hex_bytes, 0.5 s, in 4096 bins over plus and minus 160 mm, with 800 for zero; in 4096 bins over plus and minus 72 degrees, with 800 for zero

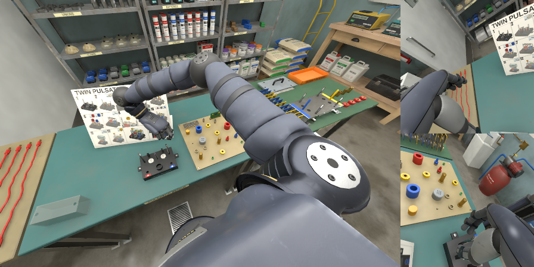R -164 483 382, 4 100 3, 92 -2 -40, 27, tips 15 26 125, 24 68 126, 7 68 125, -9 40 65, -22 39 60. L -534 258 166, 0 100 0, 63 0 -78, 96, tips 15 12 123, 21 -106 124, 4 -106 125, -13 -107 122, -28 -104 102. Base. Head -39 51. Camera 606, 0 78 63, 100 0 0

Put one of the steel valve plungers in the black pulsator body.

D759D59947DE7E680CB6C8008008008008008008008008007F380D808800800800800800800800800800000800800800800800800800800800800800800800800800800800800800800
